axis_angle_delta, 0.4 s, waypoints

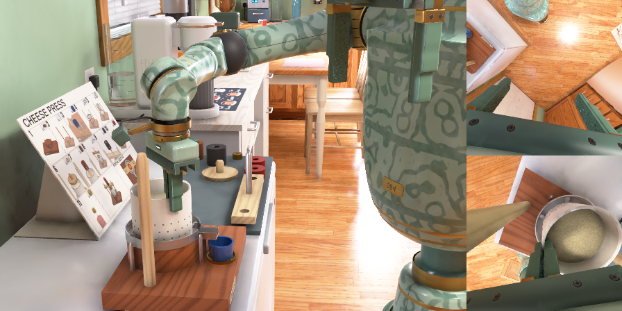R 544 -94 992, 0 -1 -100, 16 -99 1, 3. L 450 325 1269, 0 0 -100, -9 100 0, 110. Base. Camera 809 796 1375, -37 -88 -31, -92 39 -1

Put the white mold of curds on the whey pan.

right position: 0.0 0.0 -0.2; gripper: 4.2
left position: 0.0 0.0 0.0
